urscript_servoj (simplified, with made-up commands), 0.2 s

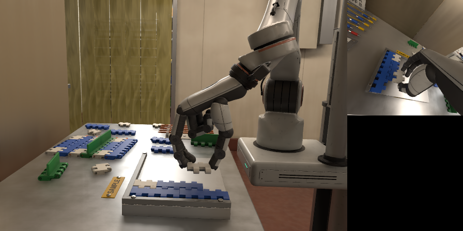R joints -70 5 119 -64 70 89, 349 401 85, 2 0 -100, 97 -23 2, 37, tips 21 35 176, 34 99 179, 9 87 176, -14 61 79, -31 59 72. Torso joints 452. Base. Camera 379 1085 315, 4 -98 -19, -100 -5 2
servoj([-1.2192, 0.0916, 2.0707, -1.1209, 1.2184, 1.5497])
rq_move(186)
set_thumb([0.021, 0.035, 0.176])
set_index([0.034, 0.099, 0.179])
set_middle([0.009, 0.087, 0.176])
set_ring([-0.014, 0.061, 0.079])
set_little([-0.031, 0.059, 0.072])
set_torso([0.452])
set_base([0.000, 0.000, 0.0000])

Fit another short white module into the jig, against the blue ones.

servoj([-1.3012, 0.0863, 2.1047, -1.1079, 1.2661, 1.6098])
rq_move(213)
set_thumb([0.023, 0.048, 0.174])
set_index([0.033, 0.087, 0.176])
set_middle([0.009, 0.088, 0.176])
set_base([0.000, 0.000, 0.0001])
